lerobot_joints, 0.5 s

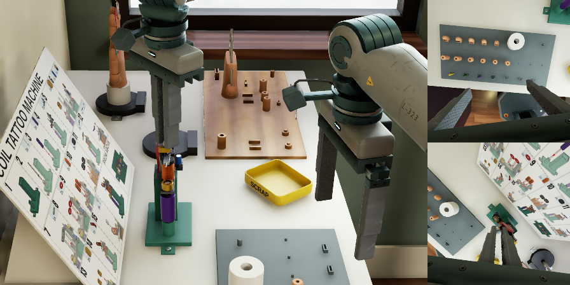R joints 87 13 -75 67 81 -102 26, 725 -58 195, 0 0 -100, 45 -90 0, 12. L joints 78 42 -69 118 88 -105 75, 528 196 178, 0 0 -100, 0 -100 0, 128. Torso joints 692. Base. Camera 914 925 767, -23 -83 -50, -97 25 1
{"right_j1.pos": 86.6, "right_j2.pos": 12.5, "right_j3.pos": -74.5, "right_j4.pos": 66.7, "right_j5.pos": 80.8, "right_j6.pos": -102.2, "right_j7.pos": 26.3, "right_grip.pos": 9, "left_j1.pos": 78.4, "left_j2.pos": 41.5, "left_j3.pos": -69.4, "left_j4.pos": 118.2, "left_j5.pos": 88.2, "left_j6.pos": -105.4, "left_j7.pos": 74.9, "left_grip.pos": 100, "t1.pos": 692.4, "forward.pos": 0.0, "left.pos": 0.0, "turn_left.pos": 0.0}

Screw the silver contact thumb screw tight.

{"right_j1.pos": 86.3, "right_j2.pos": 12.9, "right_j3.pos": -75.6, "right_j4.pos": 67.4, "right_j5.pos": 81.0, "right_j6.pos": -101.0, "right_j7.pos": -11.4, "right_grip.pos": 21, "left_j1.pos": 77.7, "left_j2.pos": 41.6, "left_j3.pos": -69.8, "left_j4.pos": 118.3, "left_j5.pos": 87.2, "left_j6.pos": -104.8, "left_j7.pos": 74.8, "left_grip.pos": 100, "t1.pos": 701.1, "forward.pos": 0.1, "left.pos": 0.0, "turn_left.pos": 0.0}
